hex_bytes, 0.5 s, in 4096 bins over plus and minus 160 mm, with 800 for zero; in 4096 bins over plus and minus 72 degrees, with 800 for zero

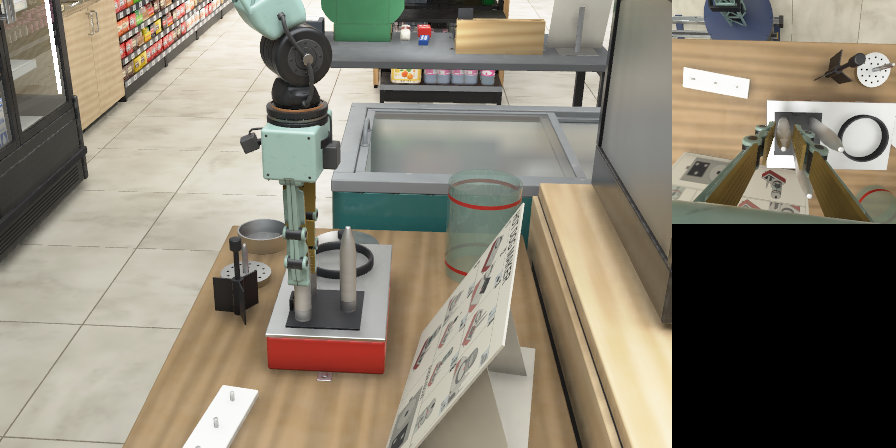R -58 602 1172, 0 100 0, 21 0 98, 35. Camera 774, 0 41 91, 100 1 0

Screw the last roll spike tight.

8008008007FA80231BCD0
